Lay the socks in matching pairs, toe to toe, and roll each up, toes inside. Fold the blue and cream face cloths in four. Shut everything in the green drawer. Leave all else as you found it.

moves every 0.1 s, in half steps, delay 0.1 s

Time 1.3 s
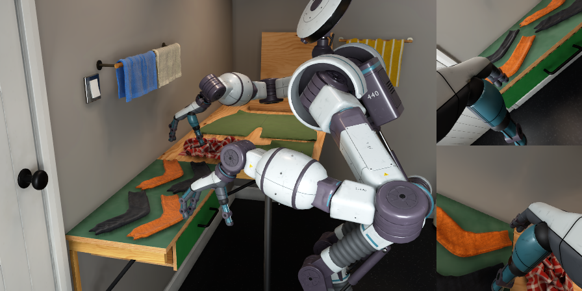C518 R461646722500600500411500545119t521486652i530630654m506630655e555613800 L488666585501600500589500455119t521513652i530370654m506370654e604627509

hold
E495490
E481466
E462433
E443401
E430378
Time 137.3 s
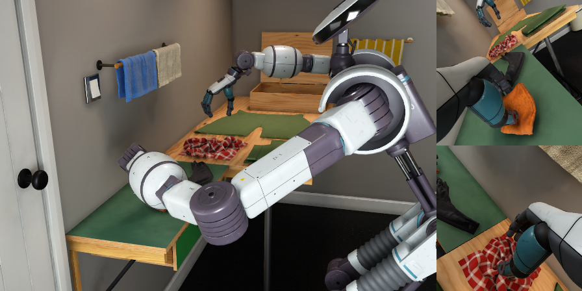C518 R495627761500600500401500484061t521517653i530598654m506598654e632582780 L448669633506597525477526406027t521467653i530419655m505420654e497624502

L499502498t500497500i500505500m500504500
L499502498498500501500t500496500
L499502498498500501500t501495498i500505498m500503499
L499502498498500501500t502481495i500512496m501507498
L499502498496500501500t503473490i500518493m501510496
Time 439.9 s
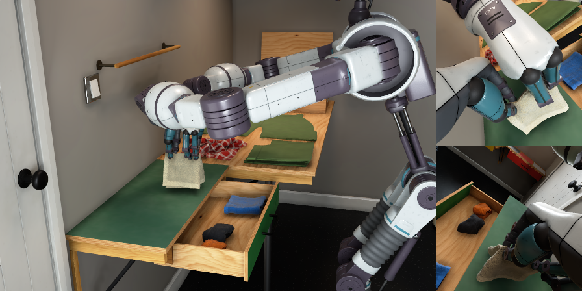C518 R474641662500600500473500404002t521544654i529566655m506567654e551585771 L454642667500600500473500404001t522458654i531436655m505437654e502575548

R544496476 L544496476
R540498479 L540498477
R542504478 L542504478
R542502478 L542504478
R542502478 L542502478
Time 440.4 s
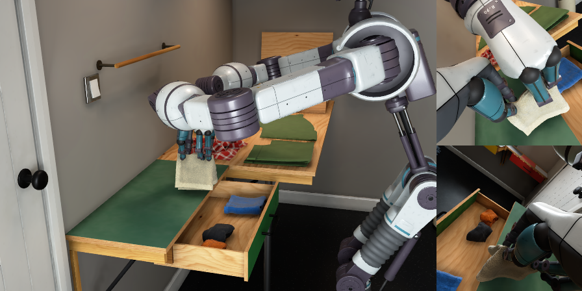C518 R487640655500600500473500404002t521544654i529566655m506567654e553585774 L467641659500600500473500404001t522458654i531436655m505437654e508574535

R542504478 L542502478
R542504478e502500502 L540504479e518492469
R542504478 L540506479
R540504479 L540506479
R540508479 L540508479
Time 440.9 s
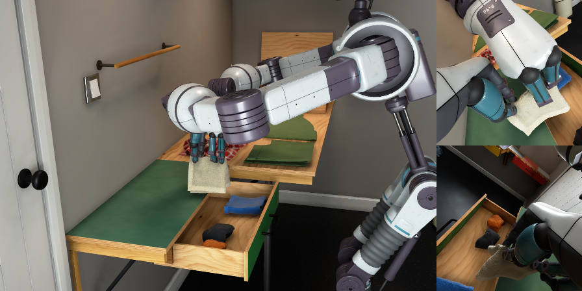C518 R498641649500600500473500404002t521544654i529566655m506567654e554586774 L479642653500600500473500404001t522458654i531436655m505437654e513573526

R540510479 L538508479
R541512481 L539512481
R539516481 L539518481
R537518482 L537520482e518496478
R537522482 L537524482
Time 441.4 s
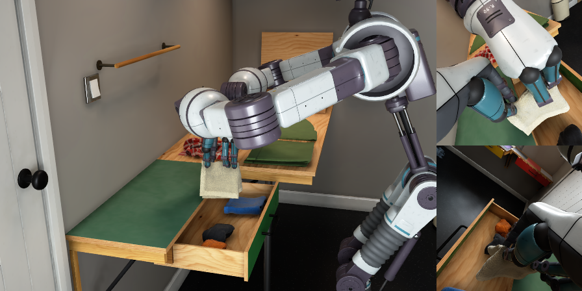C518 R509644643500600500473500404002t521544654i529566655m506567654e555591773 L490646648500600501473501404001t522458654i531436655m505437654e519573519

R535524484e503514495 L533524484
R530524487e501512496 L529522485
R522516489 L524518488
R517512492 L517514492
R511510495 L509510494
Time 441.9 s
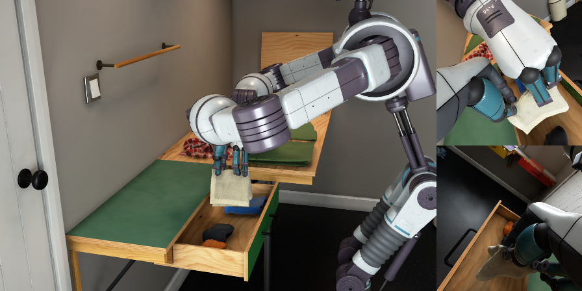C518 R517650639501600500474500404002t521544654i529566655m506567654e556594772 L497651644500600501473501404001t522458654i531436655m505437654e522574516

L505504497
R502502500
hold
hold
hold
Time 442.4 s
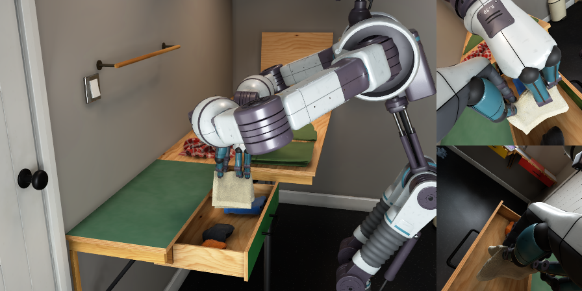C518 R518651639501600500474500404002t521544654i529566655m506567654e556595772 L499652643500600501473501404001t522458654i531436655m505437654e523574515

hold
hold
hold
hold
hold
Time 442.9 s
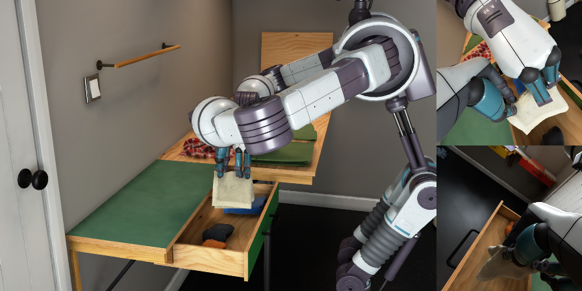C518 R518651639501600500474500404002t521544654i529566655m506567654e556595772 L499652643501600501473501404001t522458654i531436655m505437654e523574515

hold
hold
hold
hold
hold
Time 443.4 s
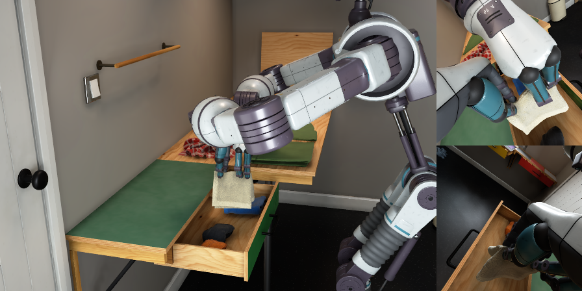C518 R518651639501600500474500404002t521544654i529566655m506567654e556595772 L499652643501600501473501404001t522458654i531436655m505437654e523574515

R505514493495502503500 L503516495493500504500
R508530488487502505500 L506530492485500505500
R510536488483502506500 L508536492481500506500
R506532488481502506500 L506532492481500506500
R506530488479500507500 L506530490481500506500
